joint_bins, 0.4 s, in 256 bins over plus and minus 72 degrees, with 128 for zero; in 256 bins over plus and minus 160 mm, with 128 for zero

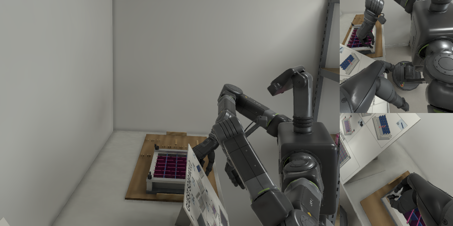R joints 119 28 -97 128 73 -64 69, 377 21 102, 0 0 -100, 78 63 0, 11, tips 15 29 124, 15 65 126, 7 44 74, -10 40 66, -21 39 59. L joints 77 84 -31 131 147 -102 10, 178 263 201, -58 5 -82, -34 89 30, 96, tips 15 12 123, 21 -106 124, 4 -106 125, -13 -107 122, -28 -104 102. Torso joints 211. Base. Camera 201 1240 659, 24 -94 -25, -97 -26 4

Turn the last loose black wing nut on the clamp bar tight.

125 136 132 121 148 143 79 28 128 128 128 128 128 128 128 128 128 128 128 128 128 128 128 128 127 128 128 128 128 129 255 128 128 128 128 128 128 128 128 128 128 128 128 128 128 128 128 128 128 128
